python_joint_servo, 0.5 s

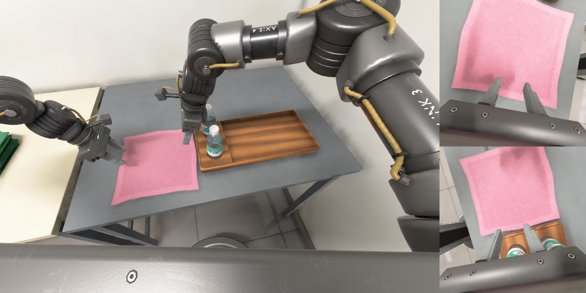R joints 104 -6 -103 86 -58 17 -93, 476 121 142, -5 30 -95, 98 17 0, 44. L joints 109 68 -123 120 -52 9 -117, 434 349 76, 9 -38 -92, -98 -21 0, 44. Torso joints 686. Base. Camera 123 2 572, 58 1 -81, 2 -100 0
right.servo_j([1.820, -0.098, -1.798, 1.509, -1.017, 0.294, -1.620])
right.gripper.move(0.044)
left.servo_j([1.902, 1.180, -2.154, 2.089, -0.915, 0.155, -2.035])
left.gripper.move(0.044)
torso.move(0.686)
base.move(0.000, 0.000, 0.000)

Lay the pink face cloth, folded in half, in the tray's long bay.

right.servo_j([1.729, -0.272, -1.914, 1.306, -1.003, 0.283, -1.701])
left.servo_j([1.902, 1.180, -2.154, 2.092, -0.914, 0.153, -2.033])
